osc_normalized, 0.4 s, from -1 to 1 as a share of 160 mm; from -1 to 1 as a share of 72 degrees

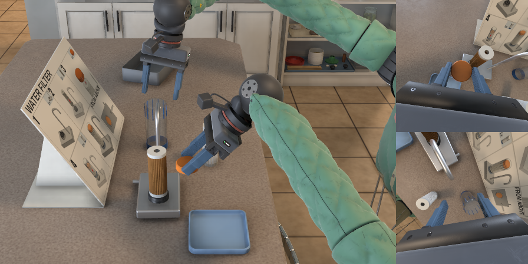R 801 -3 200, 16 11 -98, 96 -23 13, 69. L 736 262 169, 69 0 -73, 1 -100 1, 47. Camera 749 1159 781, -3 -86 -52, -100 3 1

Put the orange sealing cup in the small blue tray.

[-0.143, 0.367, 0.125, 0.121, -0.113, -0.289, -0.26, -0.289, 0.255, -0.416, 0.001, -0.003, 0.046, 0.32]
